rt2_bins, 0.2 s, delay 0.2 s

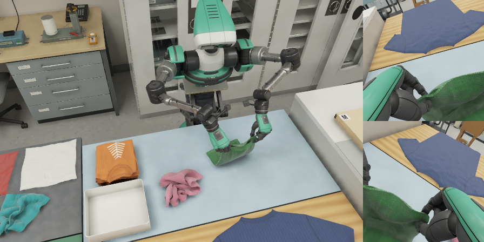R 661 -61 981, -18 27 -95, 95 28 -10, 0, tips 16 38 123, 17 58 125, 7 45 63, -10 42 56, -22 42 51. L 629 88 978, -1 -31 -95, -95 -28 10, 0, tips 16 -38 124, 16 -57 125, 7 -45 63, -10 -43 56, -22 -42 51. Base. Camera 1510 -416 2077, -69 12 -71, 17 98 -1

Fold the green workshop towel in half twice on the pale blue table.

0 130 129 126 127 127 128 255 128 128 128 128 128 128 128 128 128 128 128 128 128 128 128 130 129 126 128 128 128 255 128 128 128 128 128 128 128 128 128 128 128 128 128 128 128 128 128 128
